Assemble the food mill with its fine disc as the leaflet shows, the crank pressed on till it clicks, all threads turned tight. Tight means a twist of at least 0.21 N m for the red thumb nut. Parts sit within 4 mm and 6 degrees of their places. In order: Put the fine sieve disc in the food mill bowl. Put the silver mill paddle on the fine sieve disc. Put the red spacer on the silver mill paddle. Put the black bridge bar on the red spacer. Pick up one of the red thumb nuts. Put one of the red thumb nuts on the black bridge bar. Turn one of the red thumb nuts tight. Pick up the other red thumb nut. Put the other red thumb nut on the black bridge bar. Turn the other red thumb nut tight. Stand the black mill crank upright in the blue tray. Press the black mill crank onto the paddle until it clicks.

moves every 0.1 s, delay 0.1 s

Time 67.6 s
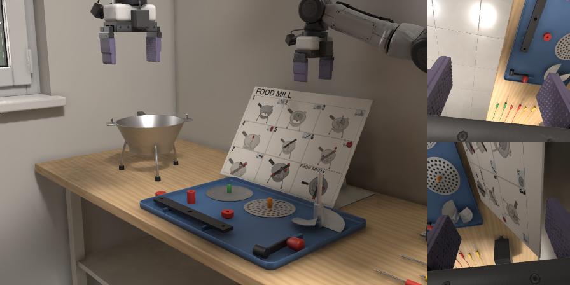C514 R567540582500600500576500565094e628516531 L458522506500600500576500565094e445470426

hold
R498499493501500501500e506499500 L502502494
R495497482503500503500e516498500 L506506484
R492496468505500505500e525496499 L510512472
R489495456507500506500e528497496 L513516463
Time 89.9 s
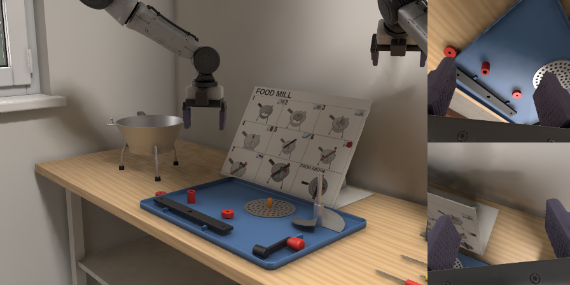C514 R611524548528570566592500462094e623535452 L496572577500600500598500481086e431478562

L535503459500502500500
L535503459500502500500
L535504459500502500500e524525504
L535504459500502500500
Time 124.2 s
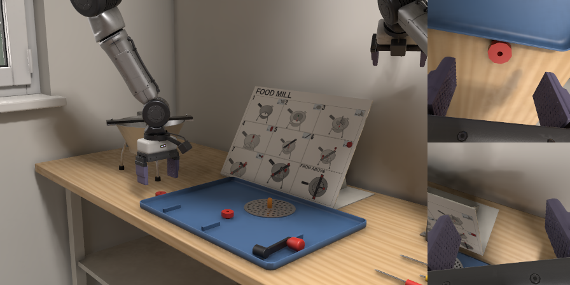C514 R611524548528570566592500462094e623535452 L463604565500600500424500435086e430484557

L503517498
L503520497
L500518498
L500517500
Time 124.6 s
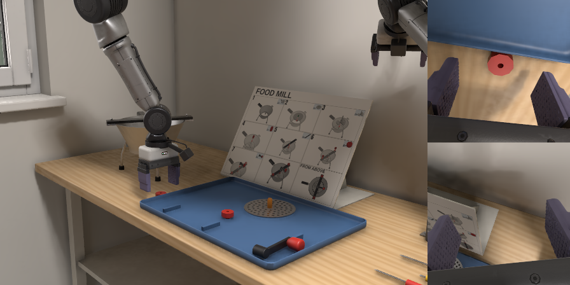C514 R611525548528570566592500462094e623535452 L464610564500600500424500435076e433488557

L500515500
L500509500
hold
hold
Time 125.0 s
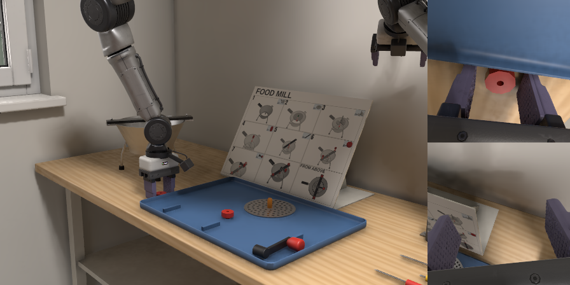C514 R611525548528570566592500462094e623535452 L464616564500600500424500435047e437493557

L501500500500500500460
L500500500500500500460
L500500500500500500460
hold
L500500500500500500462
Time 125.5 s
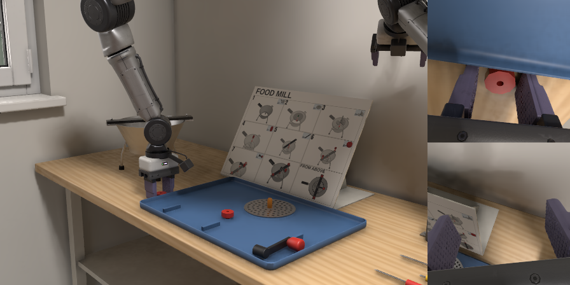C514 R611525548528570566592500462094e623535452 L464616564500600500424500435038e437493557

hold
hold
hold
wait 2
L500489500
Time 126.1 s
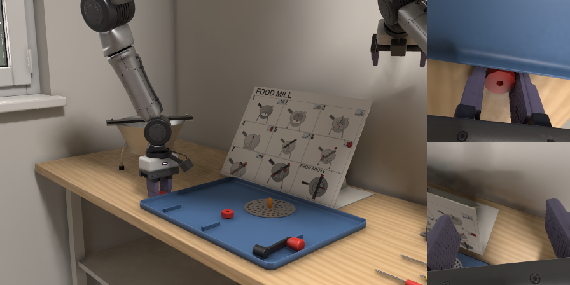C514 R611525548528570566592500462094e623535452 L464616564500600500424500435029e437493557

L500477500500497500500
L498469502500486500500
L498468502500473500500
L495467506500467500500
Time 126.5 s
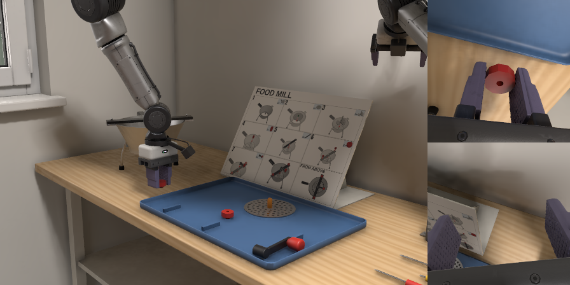C514 R611524548528570566592500462094e623535452 L463606565500600500434500425029e431487556

L491468511500465500500
L489468515500465500500
L489469516500465500500
L488471517500466500500
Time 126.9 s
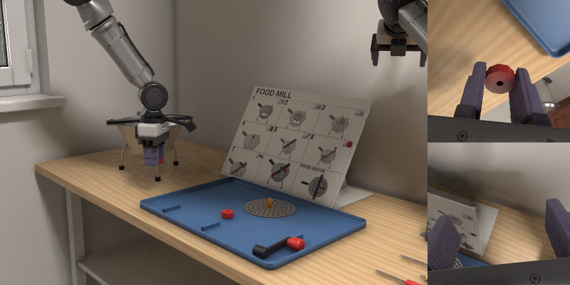C514 R611525548528570566592500462094e623535452 L460592570500600500479500402029e423477553

L487472518500465499500
L486472519500465499500
L485473519500466500500
L484476521500466500500
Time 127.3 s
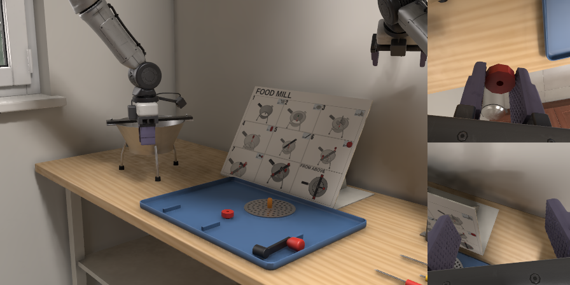C514 R611525548528570566592500462094e623535452 L454580577500600500530500405029e417468550

L483479522500466500500
L482482524500465500500
L482485525500465500500
L480489527500466500500
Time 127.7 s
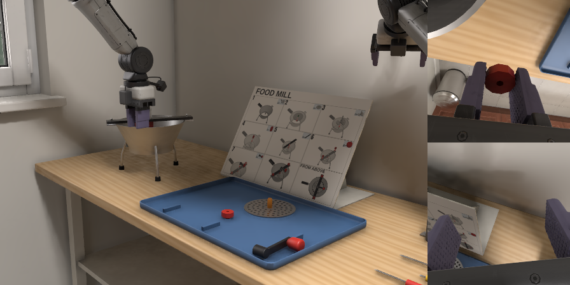C514 R611525548528570566592500462094e623535452 L447571587500600500574500432029e414462548

L479491528500466500500
L479493529500466500500e504499507
L478494529500466500500
L478494530501466500500
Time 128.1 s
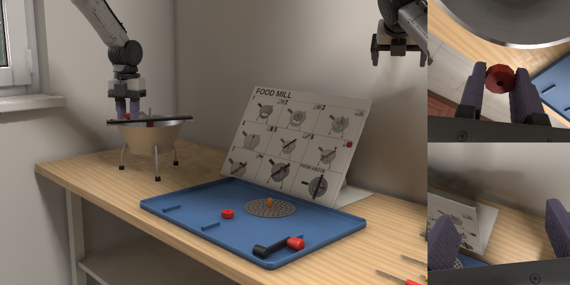C514 R611524548528570566592500462094e623535452 L438568599500600500597500477029e415461549

L478495528500465500500
L478494529500465500500
L479494529500467500500
L481495525500471501500
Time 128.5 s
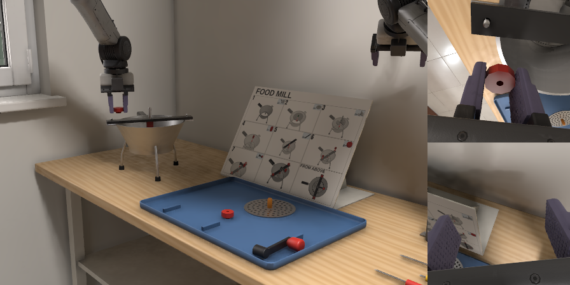C514 R611524548528570566592500462094e623535452 L429565611501600500596499528029e417463552

L485496521500476500500
L491497512501485500500
L497499504
hold
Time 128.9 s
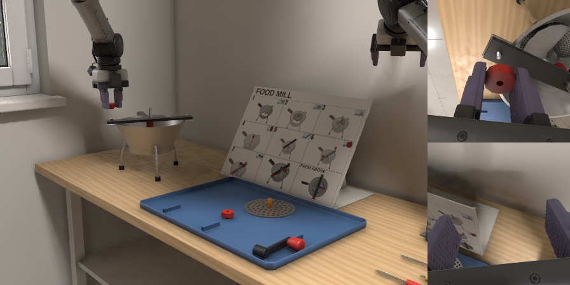C514 R611524548528570566592500462094e623535452 L423564619501600501584499555029e420466555

hold
hold
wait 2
L499508500
L499516500
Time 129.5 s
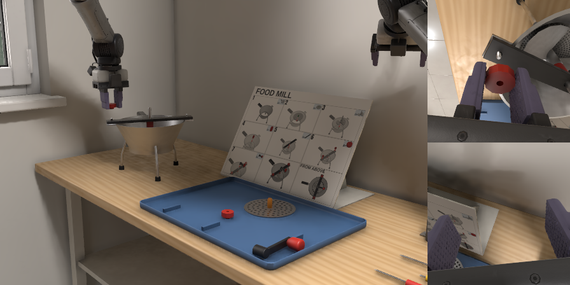C514 R611525548528570566592500462094e623535452 L423564618500600501584499554029e420466555

L501516500
L501512500
L499510500
L500509500
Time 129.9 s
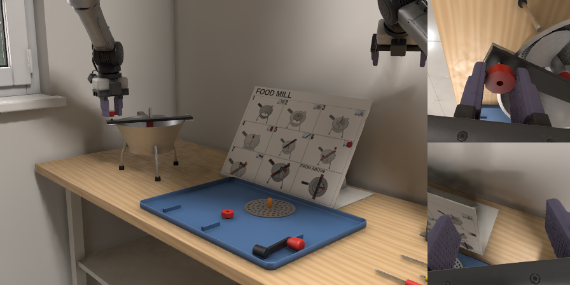C514 R611525548528570566592500462094e623535452 L423570618501600501584499554029e422470556

L500506500
hold
hold
L499501500500515500500
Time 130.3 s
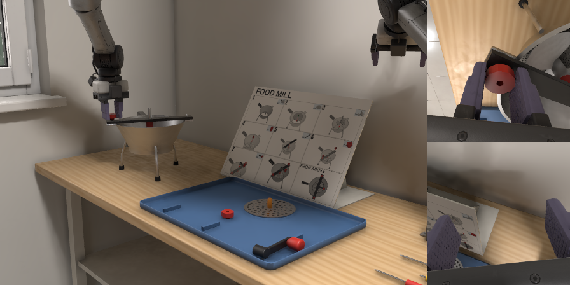C514 R611525548528570566592500462094e623535452 L423572618500600501584499554029e424471557

L498501499500531500500
L498501499500538500500
L498501500500538500500e501500501
L498501500500538500500
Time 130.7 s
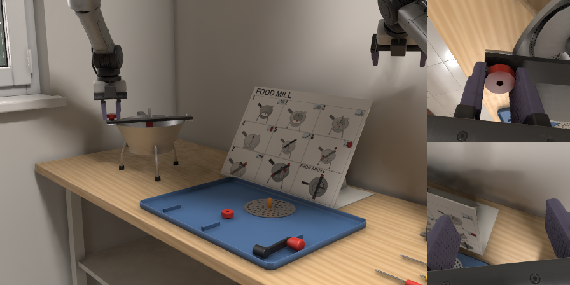C514 R611525548528570566592500462094e623535452 L423572618501600500599499515029e423472556

L498501500500538500500
L498501501500538500500
L498501501500538500500
L498501501500539500500
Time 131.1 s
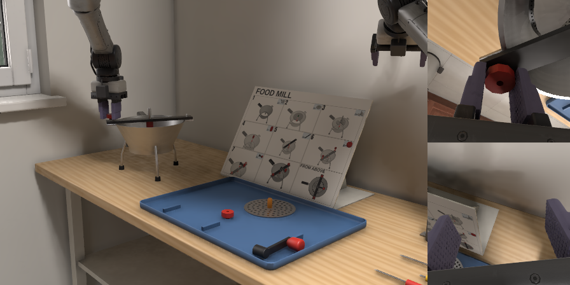C514 R611525548528570566592500462094e623535452 L422572618501600500592499461029e423472557

L498501501500539500500
L499501501500538500500e502500503
L499501502500538500500
L499501502500538500500
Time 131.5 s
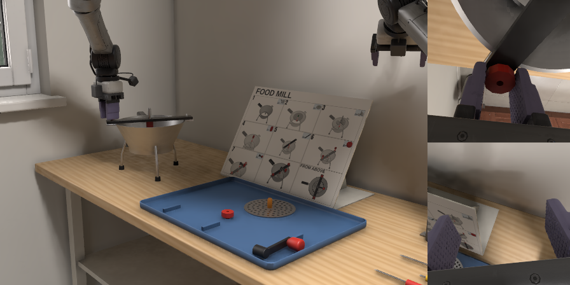C514 R611525548528570566592500462094e623535452 L421572619501600500558499418029e424472557

L499501502500538500500
L499501502500538500500
L500501502500538500500
L500501502500538500500
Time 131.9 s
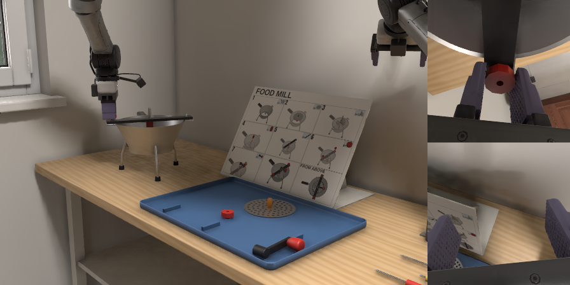C514 R611525548528570566592500462094e623535452 L421572620500600499506499400029e424473557

L500501502500538500500
L501501502500538500500
L501501502500538500500e502500502
L501501502500538500500
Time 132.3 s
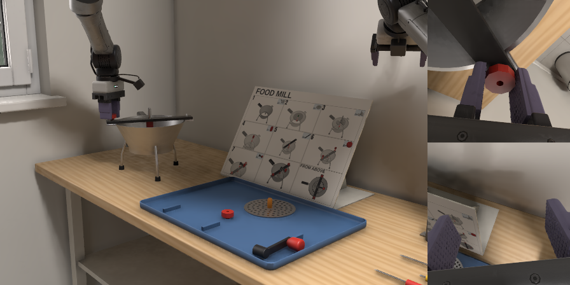C514 R611525548528570566592500462094e623535452 L421572620500600499453499412029e425474557

L501501501500538500500
L502501501500538500500
L502501501500537500500
L501501501500531500500
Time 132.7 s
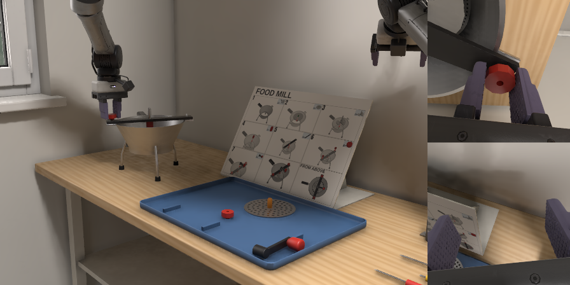C514 R611525548528570566592500462094e623535452 L422572621499600499413499450029e425474558

L501501500500522500513
L501501500500512500500
L500501500
hold
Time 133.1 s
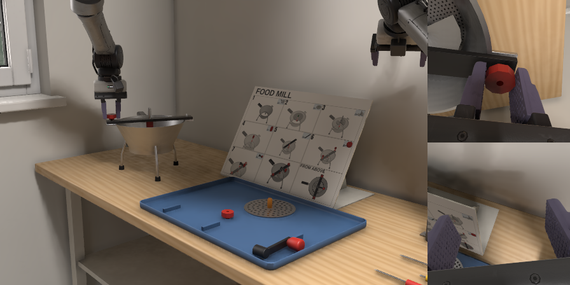C514 R611524548528570566592500462094e623535452 L422572621499600500403499476029e425475557

hold
hold
hold
L501500497
L502500495
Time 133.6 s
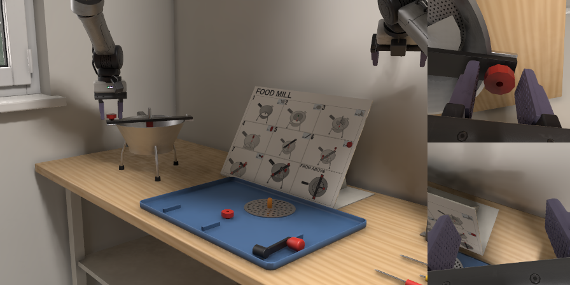C514 R611524548528570566592500462094e623535452 L422572621499600499403499475042e425475557

L501500496
hold
hold
L499500500500478500500e501498502
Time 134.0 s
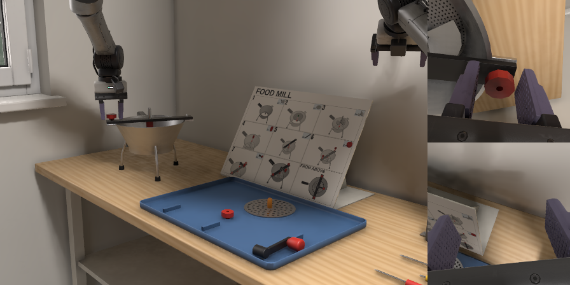C514 R611524548528570566592500462094e623535452 L423572620499600500403499475042e424474557

L499500500500457500500
L500499500500448500500
L501500499500447500500
L500500500500446500500
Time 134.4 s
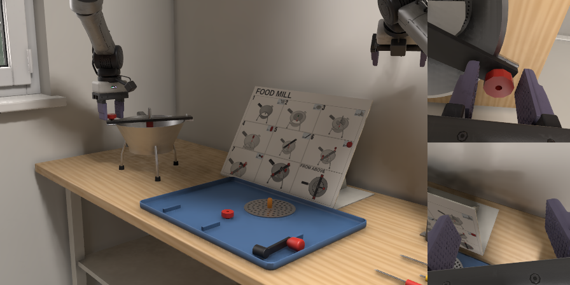C514 R611524548528570566592500462094e623535452 L422572620500600499427499432042e425474557

L500499500500447500500e500497502
L500499500500447500500
L500499500500446500500
L500500500500446500500
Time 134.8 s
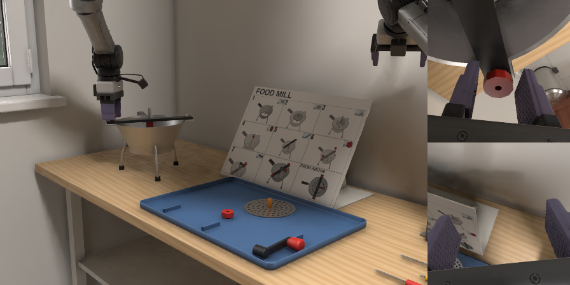C514 R611525548528570566592500462094e623535452 L422572620500600499496499400042e424473557

L500500500500447500500
L500500500500447500500
L500500500500447500500e501496503
L500500500500447500500
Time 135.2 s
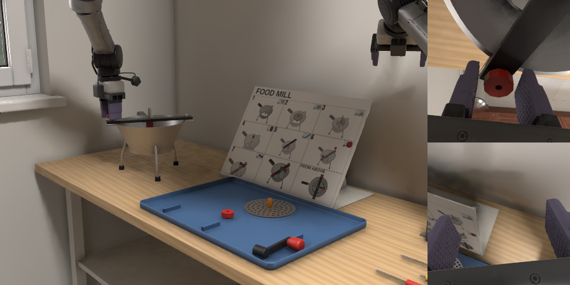C514 R611524548528570566592500462094e623535452 L422572620501600500568500427042e424473557

L500499501500447500500
L499500499500447500500
L500500500500447500500
L500500500500447500500
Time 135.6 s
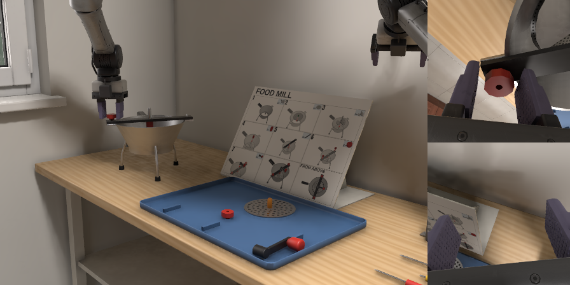C514 R611525548528570566592500462094e623535452 L422572620500600500600500496042e424472558

L500500500500447500500
L500500500500446500500
L500500500500447500500e501497503
L500500500500447500500
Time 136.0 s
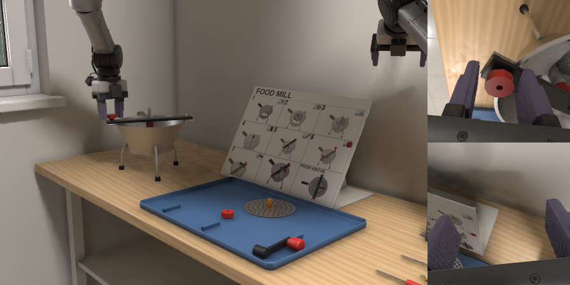C514 R611525548528570566592500462094e623535452 L422572620500600501574500567042e424472557

L500499500500447500500
L500499499500446499500
L500500500500446500500
L500500500500447500500
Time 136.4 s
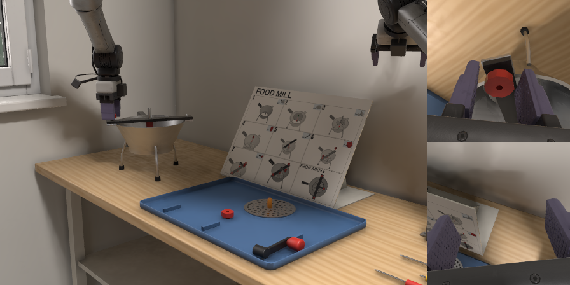C514 R611525548528570566592500462094e623535452 L422572619500600500505500600042e424471558

L501500500500449500500
L500499500500458500500
L500500500500469500500e501497502
L500500500500483500500
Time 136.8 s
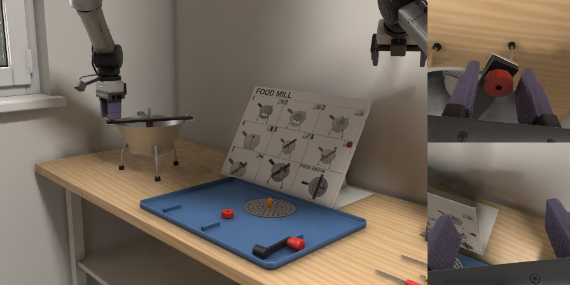C514 R611525548528570566592500462094e623535452 L422571619500600500438500578042e424471558

hold
hold
L500500500500500500474
hold
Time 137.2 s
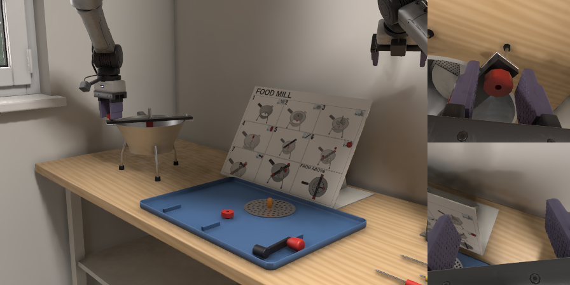C514 R611525548528570566592500462094e623535452 L422571619500600500427500568042e425471559

hold
hold
hold
hold
